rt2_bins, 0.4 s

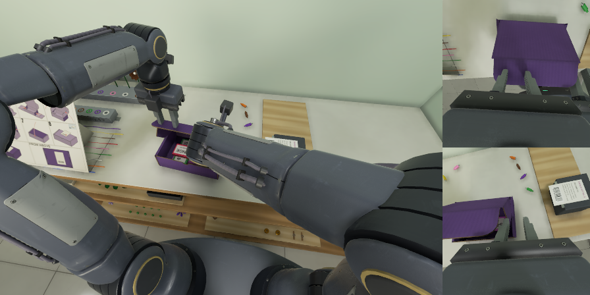R 402 68 934, 62 -5 -79, -9 -100 -1, 30. L 424 239 979, 0 0 -100, -12 -99 0, 36. Base. Camera 44 14 1403, 59 10 -80, 17 -98 0

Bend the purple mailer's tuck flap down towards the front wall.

0 140 106 132 140 169 198 161 118 126 115 128 128 128 171 128 128 128
